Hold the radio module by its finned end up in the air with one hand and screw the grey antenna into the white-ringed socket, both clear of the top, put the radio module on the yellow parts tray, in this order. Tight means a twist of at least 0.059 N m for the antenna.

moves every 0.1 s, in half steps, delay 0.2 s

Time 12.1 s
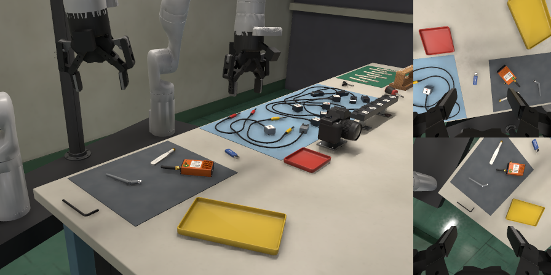C524 R451561447508599508600492496086e374481476 L530579501499599487423491436085e486492576

hold
R500512506503514499500 L495508496496516501500e513500510
R499530516504536495500 L489520488491542503500e538500525
R499542525504550493500 L488528486488556505500e558506529
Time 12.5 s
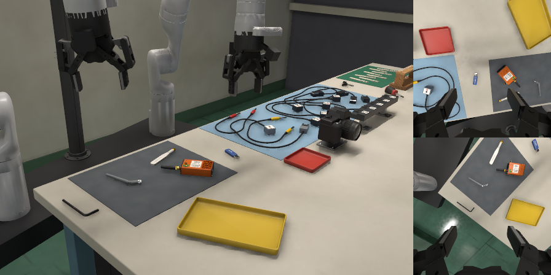C524 R451561447508599508600492495086e374481476 L530579501499599487422491438085e486492576

R496542526506554494500 L486528485486560506500e566510529
R497540522506552494500 L486526485486558506500e566514525
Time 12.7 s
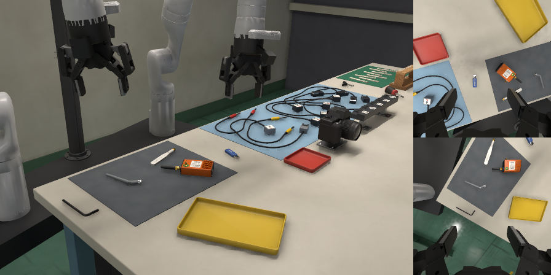C524 R450566450511599508597491478086e372481479 L528582500495599484412488454085e490492578

R498536520504548493500 L488522486486552504500e554516515
R498534520504544493500 L487524488488550505500
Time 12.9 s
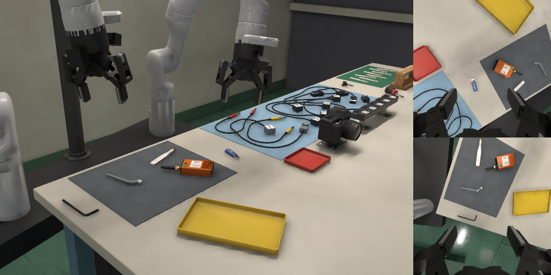C524 R450570452515599508590490459085e370481482 L527585498489597481404484476085e497493581

R498534520504544493500 L487522488488550505500
R500536521504544495500 L487524488488550505500
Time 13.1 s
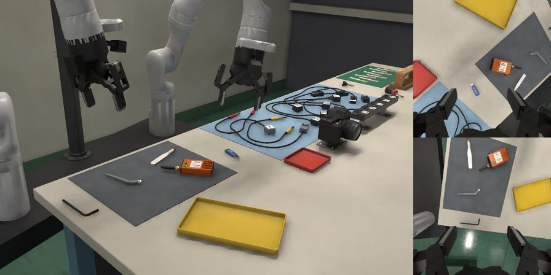C524 R450575455519598506579488440085e367482488 L525588496482596479402482501085e505496583

R497536522504544493500 L488524486488550505500
R497536522504546493500e490508545 L488524486488550505500
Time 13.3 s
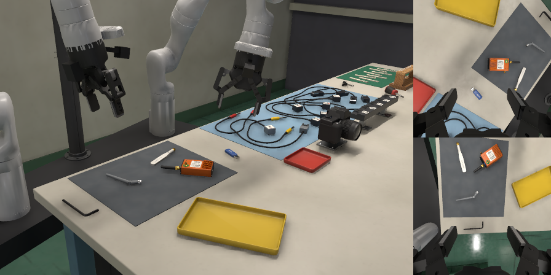C524 R450579458522598504567488427085e366482491 L523591495477595479404481521085e509499582

R497538522506548494500e499510556 L485526487487552507500
R499540523506548494500e505514566 L485526487486556506500
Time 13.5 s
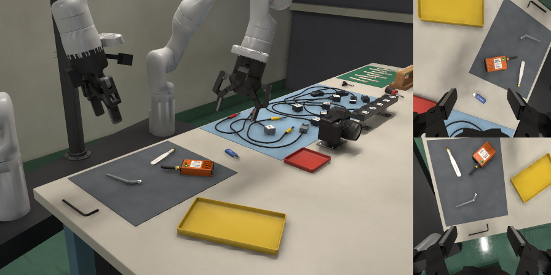C524 R450584460525597502553488416085e364483495 L522594493471594480410481540085e514502580

R497540522504550493500e504516566 L485528487488558505500
R497540522504550493500e501516559 L488526486486556504500
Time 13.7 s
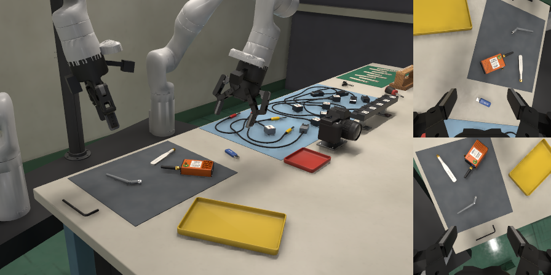C524 R450587462526597500540489409085e365484498 L521596492466592481418481554085e517504579

R497540522504550493500e503518558 L484528485486558504500
R499542525504552493500e508522563 L485528487488558505500
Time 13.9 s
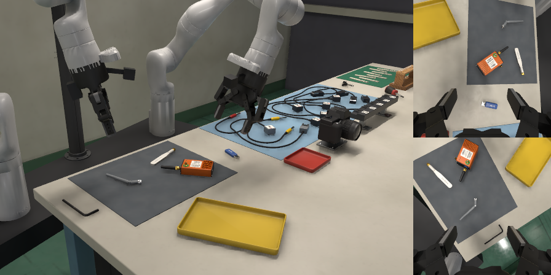C524 R449591464528596497522490403085e365485505 L519598491461591484432484572085e522509576

R497542524507554492500e512526569 L483528486488560505500
R497542524507554492500 L486530485486560504500
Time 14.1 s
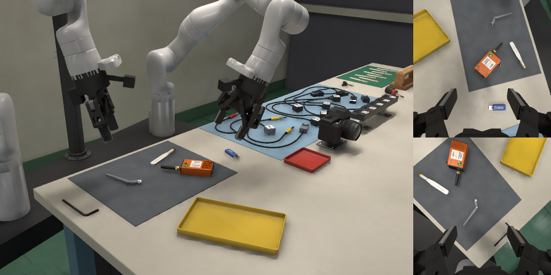C524 R449597467529595492497492400085e367488514 L517602489456589490456488589085e527517570

R497542524504552493500 L484530485486560506500
R497542524504550493500 L485528487488560505500
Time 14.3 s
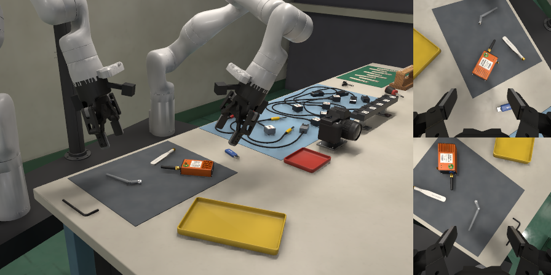C524 R449601469530595489481495402085e368490518 L516604488453588495472491596085e529521567

R497536522506546494500 L487526488491552503500
R498520514504526495500 L492516493493530502500
